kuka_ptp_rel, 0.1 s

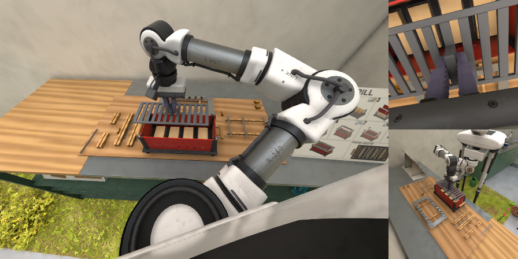R joints 73 109 -69 123 -63 96 74, 603 -38 197, 1 0 -100, 33 95 0, 12. Torso joints 613. Base. Head -16 53. Camera 242 -21 537, 58 -17 -80, -28 -96 0

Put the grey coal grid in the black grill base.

PTP_REL {A1 0.78, A2 -0.72, A3 -0.61, A4 1.33, A5 -0.80, A6 -0.56, A7 0.12}
GRIP(0.0)
